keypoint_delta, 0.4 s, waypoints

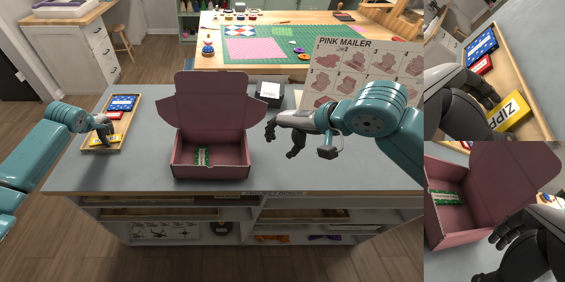R 179 376 323, -3 100 5, -57 -6 82, 50, tips 15 14 125, 21 79 125, 4 79 126. L -378 510 474, -1 100 2, 23 2 -97, 48, tips 15 -15 124, 21 -79 125, 4 -78 125. Base. Head 0 48. Camera 1331, 0 74 67, 100 0 0

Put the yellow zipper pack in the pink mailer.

R500500500502501497497500504t500500500i500500500m500500500 L500504499498499510502500491t500495500i500505500m500505500 B500500500
